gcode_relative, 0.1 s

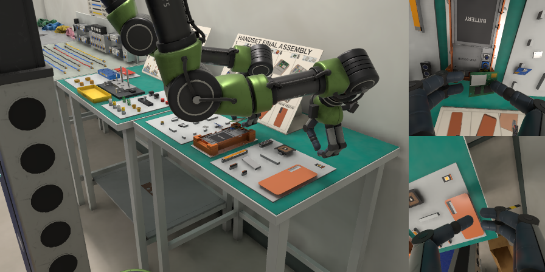R 483 -338 93, 0 0 -100, -26 -97 0, 10, tips 0 -14 129, 12 13 131, -12 13 131. L 528 8 45, 1 3 -100, -2 100 3, 41, tips 0 30 128, 12 -28 130, -12 -28 130. Base. Camera -229 -817 527, 54 73 -43, 80 -60 -2

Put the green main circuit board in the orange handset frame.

T1 G91 G1 X0.0 Y0.0 Z0.0 A0.0 B0.0 C0.0 S10.2
T2 G91 G1 X3.1 Y2.8 Z0.1 A0.0 B0.0 C0.0 S41.7
